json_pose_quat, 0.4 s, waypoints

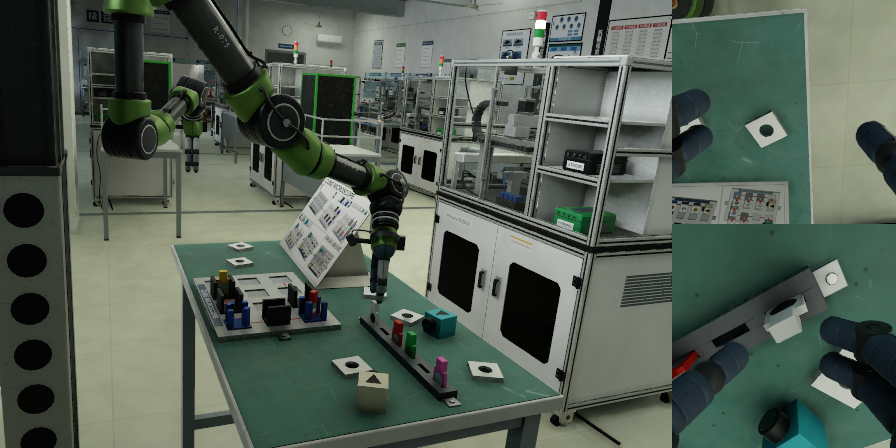R 581 -151 82, -1 0 -100, 40 92 0, 41, tips 0 -30 146, 12 29 146, -12 28 147. L 267 551 258, 0 0 -100, 17 99 0, 84, tips 0 52 146, 12 -50 147, -12 -50 147. Base. Camera 16 -1213 530, 38 89 -24, 93 -37 7
{"right": {"position": [0.581, -0.151, 0.082], "rotation": [0.005, -0.202, -0.979, 0.000], "gripper": 0.041, "thumb": [0.000, -0.030, 0.146], "index": [0.012, 0.029, 0.146], "middle": [-0.012, 0.028, 0.147]}, "left": {"position": [0.267, 0.551, 0.258], "rotation": [0.000, 0.086, 0.996, 0.001], "gripper": 0.084, "thumb": [0.000, 0.052, 0.146], "index": [0.012, -0.050, 0.147], "middle": [-0.012, -0.050, 0.147]}, "base": [0.000, 0.000, 0.000]}

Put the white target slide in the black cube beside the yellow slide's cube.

{"right": {"position": [0.582, -0.151, 0.077], "rotation": [0.001, -0.202, -0.979, 0.001], "gripper": 0.035, "thumb": [0.000, -0.025, 0.146], "index": [0.012, 0.024, 0.146], "middle": [-0.012, 0.023, 0.147]}, "left": {"gripper": 0.085, "thumb": [0.000, 0.052, 0.145]}}
